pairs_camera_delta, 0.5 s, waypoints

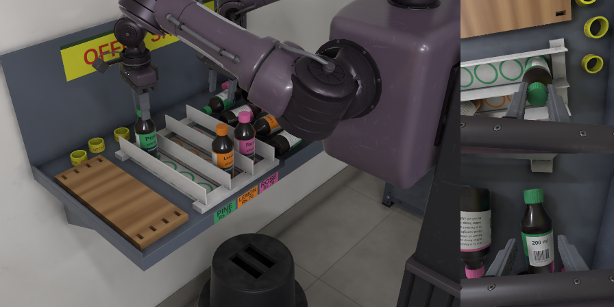R -25 -176 1489, -9 78 62, -77 -45 45, 58. L -211 -101 1251, 2 83 55, -52 -46 72, 26. Base. Camera 743, -2 -83 -56

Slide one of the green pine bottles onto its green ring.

R: position x=+2 y=+23 z=+28 rotation rx=-0.1 ry=+0.0 rz=+0.0 grip=-14 | L: position x=+0 y=+2 z=+1 rotation rx=-0.1 ry=-0.4 rz=-0.3 grip=+16 | base forward=+0 left=+0 turn_left=+0.0
